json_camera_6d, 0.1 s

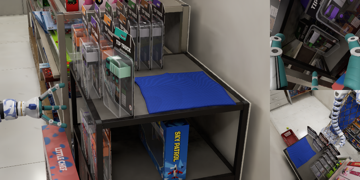R -282 65 1706, 99 -6 14, -1 91 42, 142, tips 0 -90 142, 78 45 142, -78 45 142. Camera 1472, 1 -91 -41
{"arm": {"position": [-0.282, 0.065, 1.706], "rotation": [0.149, 0.413, -0.898, -0.007, 0.909, 0.417], "gripper": 0.142, "thumb": [0.000, -0.090, 0.142], "index": [0.078, 0.045, 0.142], "middle": [-0.078, 0.045, 0.142]}}

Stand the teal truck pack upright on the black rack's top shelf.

{"arm": {"position": [-0.282, 0.084, 1.715], "rotation": [0.150, 0.413, -0.898, -0.007, 0.909, 0.417], "gripper": 0.142, "thumb": [0.000, -0.090, 0.142], "index": [0.078, 0.045, 0.141], "middle": [-0.078, 0.045, 0.142]}}
